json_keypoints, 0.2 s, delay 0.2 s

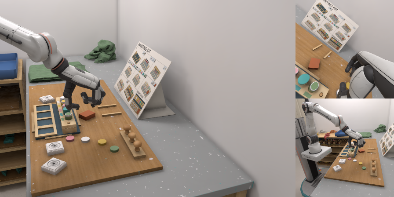R 653 -5 928, 2 1 -100, 96 27 2, 24, tips 24 35 155, 24 98 157, 9 62 105, -14 57 94, -30 55 85. Base. Camera 733 -1030 1416, 14 91 -40, 99 -14 4
{"arm": {"points": [651.0, -6.9, 1048.3, 631.9, -11.1, 927.9, 674.3, 0.8, 928.8], "thumb": [23.7, 34.6, 155.0], "index": [23.5, 98.2, 156.9], "middle": [9.0, 61.6, 105.2], "ring": [-13.7, 57.1, 94.1], "little": [-30.1, 55.4, 84.5]}, "base": [0.0, 0.0, 0.000]}

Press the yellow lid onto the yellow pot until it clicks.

{"arm": {"points": [703.2, -70.6, 1004.0, 685.5, -75.8, 883.4, 727.4, -62.9, 884.7], "thumb": [23.9, 34.6, 155.0], "index": [23.1, 98.3, 156.9], "middle": [9.0, 61.6, 104.9], "ring": [-13.8, 57.2, 94.3], "little": [-30.0, 55.6, 83.8]}, "base": [-0.1, -0.1, 0.000]}
